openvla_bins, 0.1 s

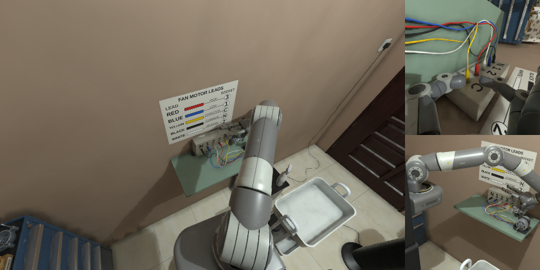R 177 30 1018, -74 63 24, -54 -35 -77, 24, tips 0 -25 157, 30 124 157, 0 22 160, -30 123 159. Base. Camera 857, 0 -68 -73

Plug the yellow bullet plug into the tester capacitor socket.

136 126 116 136 137 126 40 128 128 128 128 128 128 128 128 128 128 128 127 128 128 128
